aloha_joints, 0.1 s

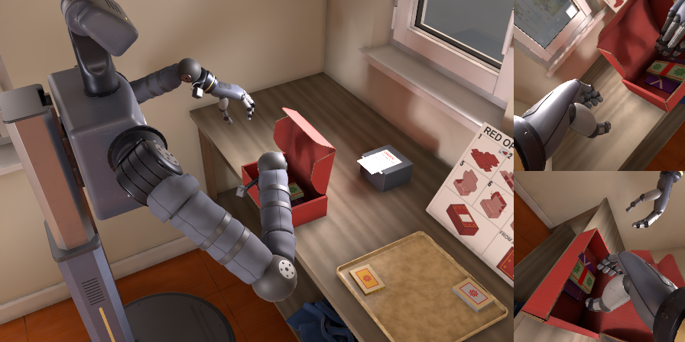R joints 37 41 -58 121 47 -55 -30, 459 -46 861, 47 2 -88, 3 100 4, 67, tips 15 6 124, 21 88 125, 4 88 125, -12 87 122, -27 90 109. L joints 9 50 -11 134 43 -73 20, 461 228 934, 16 -7 -98, -91 37 -17, 44, tips 15 -17 125, 21 -76 126, 4 -76 125, -12 -77 122, -28 -79 109. Torso joints 686. Base. Camera -63 -1022 1808, 33 71 -63, 89 -45 -5
[0.165, 0.867, -0.193, 2.335, 0.754, -1.272, 0.356, 0.46, 0.015, -0.017, 0.125, 0.021, -0.076, 0.126, 0.004, -0.076, 0.125, -0.012, -0.077, 0.122, -0.028, -0.079, 0.109, 0.642, 0.709, -1.012, 2.117, 0.814, -0.964, -0.529, 0.70, 0.015, 0.006, 0.124, 0.021, 0.088, 0.125, 0.004, 0.088, 0.125, -0.012, 0.087, 0.122, -0.027, 0.090, 0.109, 0.686, 0.000, 0.000, 0.000]

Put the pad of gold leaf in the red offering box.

[0.165, 0.868, -0.193, 2.334, 0.754, -1.271, 0.355, 0.46, 0.015, -0.017, 0.125, 0.021, -0.077, 0.126, 0.004, -0.076, 0.125, -0.012, -0.077, 0.122, -0.028, -0.079, 0.109, 0.595, 0.888, -0.973, 2.201, 0.908, -0.886, -0.581, 0.69, 0.016, 0.006, 0.124, 0.021, 0.088, 0.125, 0.004, 0.088, 0.125, -0.012, 0.088, 0.122, -0.027, 0.090, 0.109, 0.686, 0.000, 0.000, 0.000]
